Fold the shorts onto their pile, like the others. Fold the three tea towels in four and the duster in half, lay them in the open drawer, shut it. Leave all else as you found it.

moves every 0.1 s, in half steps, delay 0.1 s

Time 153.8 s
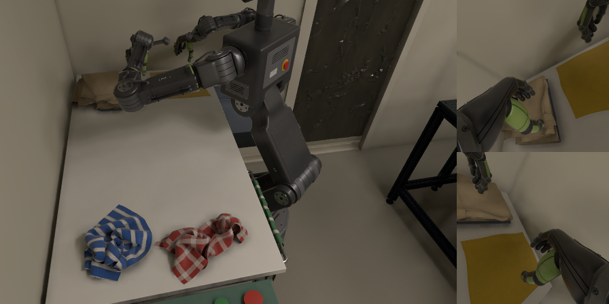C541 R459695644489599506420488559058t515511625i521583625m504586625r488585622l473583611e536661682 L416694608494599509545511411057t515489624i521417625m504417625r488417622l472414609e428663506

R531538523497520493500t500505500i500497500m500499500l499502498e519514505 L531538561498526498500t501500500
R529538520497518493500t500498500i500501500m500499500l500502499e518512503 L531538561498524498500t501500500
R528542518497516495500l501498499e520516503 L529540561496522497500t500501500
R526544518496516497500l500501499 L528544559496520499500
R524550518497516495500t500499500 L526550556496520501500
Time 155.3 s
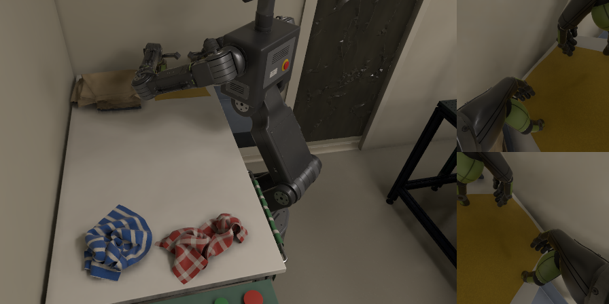C541 R474726656500600500445500583056t515511625i521582625m504583625r488583622l473585609e549675682 L432726644500600500500500400056t515489624i521418625m504417625r488417622l472415609e433677544

hold
R501498496 L500498498
R499498496
L499498496
hold
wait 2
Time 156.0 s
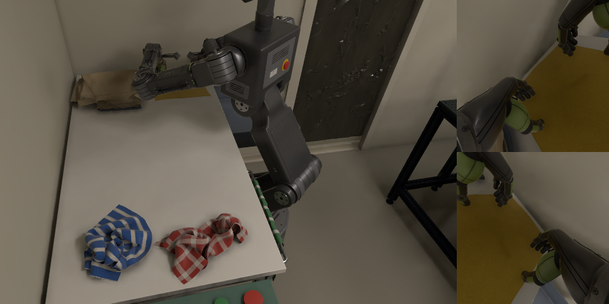C541 R474726656500600500445500583056t515511625i521582625m504583625r488583622l473585609e548675682 L432726644500600500500500400056t515489624i521418625m504417625r488417622l472415609e433677544

R504500501500504500500e498494502 L494500497500498500500
R508502501500510500500 L488504496500492500500
R510508501500514500500 L482508495500488500500
R510514501500516500500 L482512495500486500500
R506518501500514500500 L488516496502486500500
R504518499500510500500 L494518497502490500500
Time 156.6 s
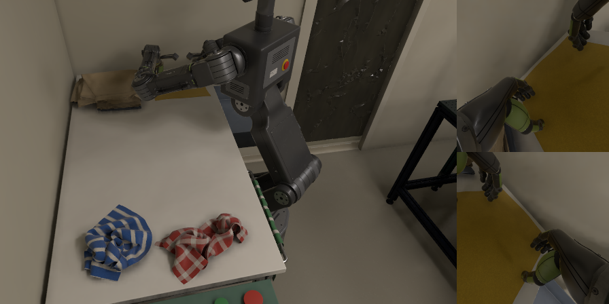C541 R475728657500600500453500588056t515511625i521582625m504583625r488583622l473585609e548676681 L429728644500600500508500400056t515489624i521418625m504417625r488417622l472415609e433678544

R503516496500506500500 L498516498
R500512498 L502512498500498500500
R500508498 L502506498
hold
hold
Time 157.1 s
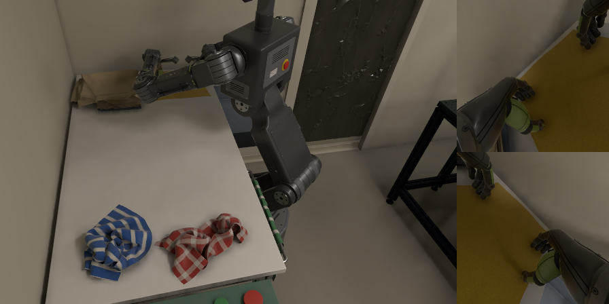C541 R476733656500600500457500590056t515511625i521582625m504583625r488583622l473585609e547679680 L428733643500600500513500401056t515489624i521418625m504417625r488417622l472415609e434680543

hold
L502500498
R502500500 L502502498
R502502500 L502504498
R502502498 L500506498
R502504498 L500508498t500499500
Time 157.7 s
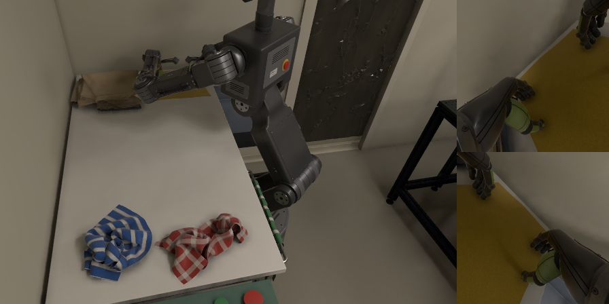C541 R476733657500600500457500590056t515511625i521582625m504582625r488583622l473585609e548679680 L428733644500600501513501401056t515489624i521418625m504418625r488417622l472415609e435680543

hold
Lm500500501
hold
Li501499501
hold
Rm500499501 Lt500498501
hold
Li500499500
R500506498t500505500i500497500m500499500r500494500l500494500 Lt500495500i500503500m500501500r500507500l500507500
Rt501516498i500492499m500496499 L502508498t501484498i500508499m500504499
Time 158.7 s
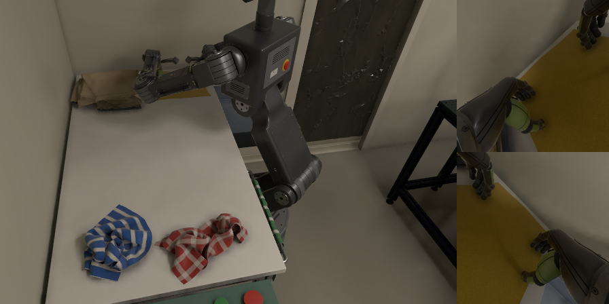C541 R476733657500600500457500590056t515511625i521582625m504582625r488583622l473585609e547679680 L428733644500600501513501401056t515489625i521418626m504418625r488417622l472415609e435680544

R502504498t502526496i500487499m500493499 L502506498t502473495i500514498m500507498l500505500
Rt502526495i500487498m500492499r500496500l500497500 Lt502471493i499515497m500509498r500504500l500503500
Ri500489498m500492499r500494500l500494500 Lt501482495i499513498m500509499r500507500l500506500
R503502496t500503500i500494500m500493500r500492500l500492500 L503504494t500497500i500506500m500507500r500509500l500508500
R503502496t499495502i500498501r500492500l500492500 L503504494t499506503i500502501r500508500l500508500
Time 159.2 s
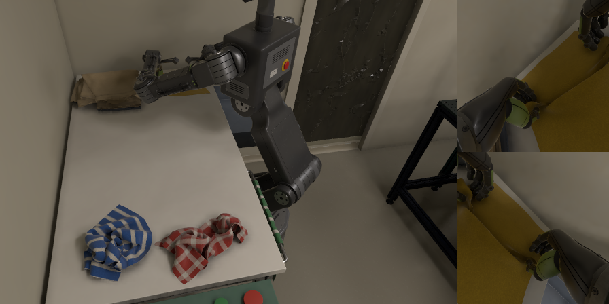C541 R475733657500600500457500590018t517537620i521568624m504574624r488575622l473577609e547679680 L428733644500600501513501401015t517461619i521433623m504428623r488426622l472424609e435680544

Rt499493503r500494500l500494500 Lt499508503m500503501r500507500l500507500
R502504498t499494502m500497501r500495500l500495500 L501506496t499507502i500499501r500505500l500505500
Rt499496502r500496500l500496500 Lt500506502
R502506498t500497501 L501508496t500505502i500498501r500502500l500502500
Rt500497501r500498500l500498500 Lm500500501
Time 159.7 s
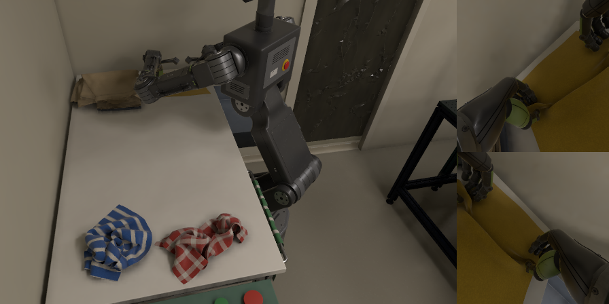C541 R475733657500600500457500590020t516532623i521565624m504568625r488564622l472566609e547679679 L428733644500600501513501401019t516468622i521436624m504433624r488436622l472434609e435680544

Rt500496501i500502501r500499500l500499500 Lt500505501i500497501r500499500
Rt499493501i500505501m500503501r500505500l500505500 L501508496t500508501i500494501m500497501r500495500l500495500
R501506496t499489501i500508501m500506501r500510500l500510500 Lt500511502i500491501m500493501r500490500l500490500
Rt500488501i500509501m500506501r500511500l500511500 Lt500511502i500491501m500492501r500489500l500489500
R502504498t500489501i500508501m500506501 L501508496t500510501i500492500m500493500
Rt500491500i500507500m500505500 L501508496t499510501i500495500m500495500
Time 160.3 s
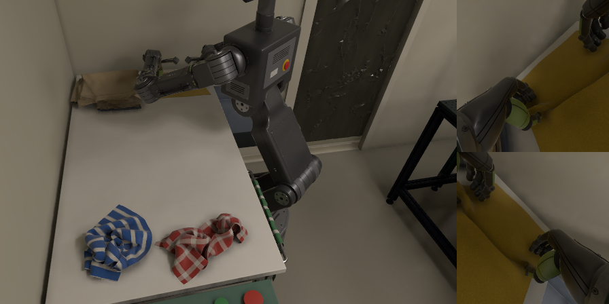C541 R475733656500600500457500590034t515523624i521571625m504572625r488573622l472575609e547679679 L428733644500600501513501401032t515475624i521427625m504427625r488427622l472425610e435680544

Rt500494500m500504500 Lt499510501i500496500
Rt500496500i500505500m500503500 L501506494t499509500i500499500
Rt500506500i500498500m500499500r500494500l500495500 Lt500498500i500501500m499500500r500505500l500504500
Rt501519497i500490499m500496500 L503506494t501485497i500507499m500504499
Rt503532492i500483497m500491499 L503506496t503471493i500514498m500507498r500504500
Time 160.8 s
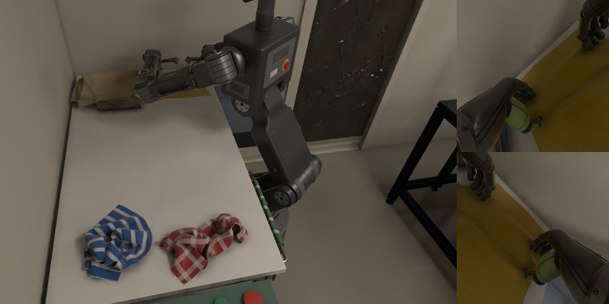C541 R475733656500600500457500590042t515519624i521575625m504575625r488572622l472574609e547679679 L428733644500600501513501401043t514481624i521424625m504423625r488427622l472425609e435680544

R500504500t504536487i500481495m500490498 Lt504461486i500519496m501511498
R500504498t503525490i500485496m500490498r500497500l500496500 L503506496t504467486i500519495m500511498r500502500l500502500
Rt500507498i500493499r500495500l500494500 Lt502484494i500511497r500504500l500504500
Rt497473509i500511503m500505503r500502500l500501500 L503504496t500499501i499507499m500504500r500506500l500506500
R500502498i500512504m500508504 L502506498t499505504i499504500m500502501r500506500l500506500
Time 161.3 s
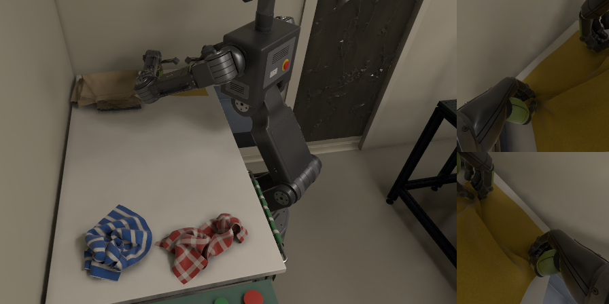C541 R475734656500600500457500590000t517547618i521559623m504563623r488566622l472568609e547679679 L428733644500600501513501401000t517448616i521437623m504435623r488433622l472431609e435680543

R500498500i500514503m500507503 L500498498500500500500t499506504r500505500l500505500
Ri500512502m500506502 Li500504499m500502500r500504500l500504500
Rt500492501i500510501 Lt500501501i500505499m500502500r500503500l500503500
Ri500508501m499505501 Lt500498500m500502500
Rt500492502 Lr500502500l500502500
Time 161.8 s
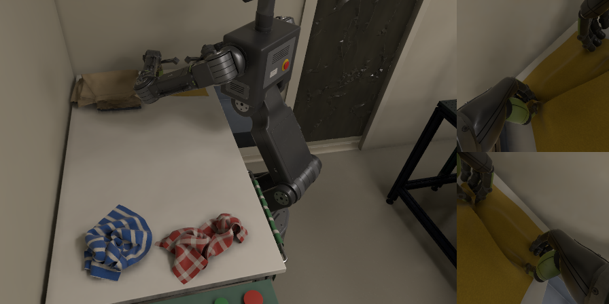C541 R475733656500600500457500590027t515528623i521571625m504568625r488570622l472572609e547679679 L428733644500600501513501401000t516454620i520440624m504438624r488439622l472437609e435680543

Rt500492502 Lt500500501i500502500
Rt501491502i500504501m500503501 Lt500503501r500502500l500502500
Lt500505502i500501500
Rt501492501i501500500 Lt500506502i500499500m500500501
Ri500499500 Lt500505502m500499501r500501500
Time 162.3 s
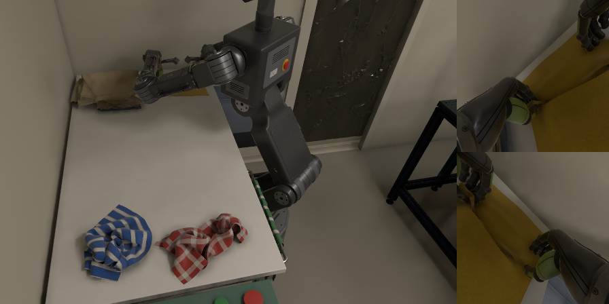C541 R475733657500600500457500590033t515524625i521574626m504571626r488570622l472572609e547679679 L428733644500600501513501401003t516457621i521440624m504439624r488441622l472439609e435680543

Rm500501501 Lt499504502i500498501
Ri500499500 Lt499504501
Ri500499500 Ll500501500
Rt500494500i500498499m500501500 Lt500502501r500501500
Rt500495500
Lt500501501
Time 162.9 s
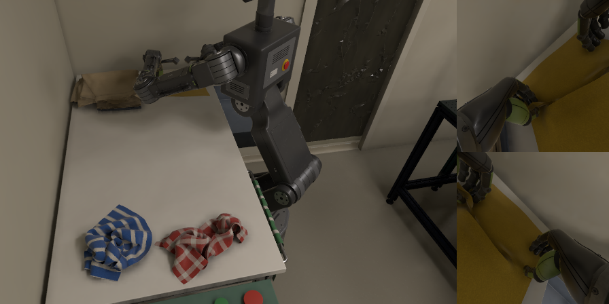C541 R475733657500600500457500590033t515522625i521571625m504570625r488570622l472572609e547679679 L428733644500600501513501401009t515463623i521439625m504438625r488442622l472440609e435680543

Ri500499500
Rt499497501 Ll500501500
R503500496t499498501
R503494496t499496501i500501500m500503501r500501500l500502500
R502488498t500497500
R502480498i500503500m500502500r500502500
R503480496t500502499i500502500m500500499
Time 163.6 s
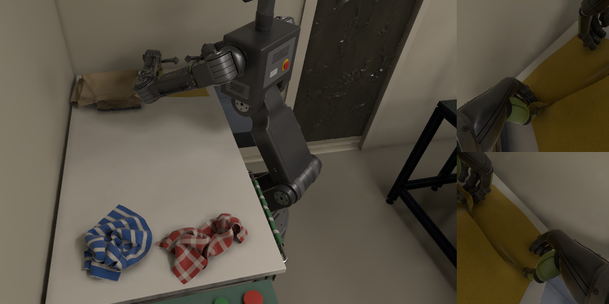C541 R475731656500600500457500590037t515519625i521570625m504572626r488571622l472574609e547679680 L428733644500600501513501401009t515462624i521439625m504438625r488442622l472441609e435680543

R503484496t500501499i500503500m500501499r500503500l501503500
R503490492502500500500t500496500i500507500m500506500r500507500l501507500
R506496487504500503500t500498500i500503500m500503500r500503500l500503500
R506498487504500503500t500492500i500508500m500508500r500508500l500508500
R504498488m500506500
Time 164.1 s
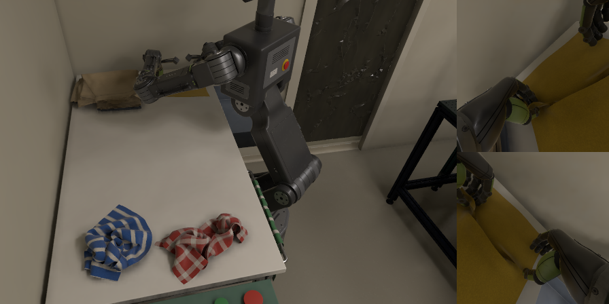C541 R476729654499600501457498590044t515517624i521577625m504576625r487577622l472579609e546679680 L428733644500600501513501401009t515462624i521439625m504438625r488442622l472441609e435680543

R501500492502500500500
R503504496
R502510498
R502516500
R500516500
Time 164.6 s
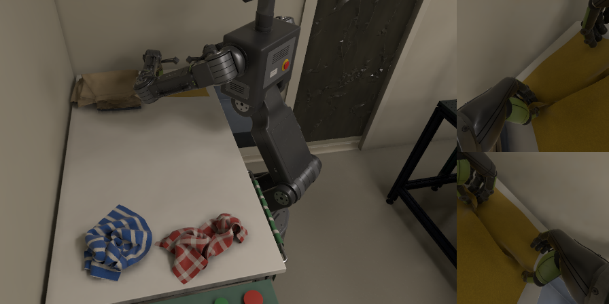C541 R476731653499600502457497590055t515512624i521582625m504582625r487582622l473585609e546680679 L428733644500600501513501401009t515462624i521439625m504438625r488442622l472441609e435680543

R500512500
R500508498
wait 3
Rt501499501
Rt502499501
hold
Rt502499500
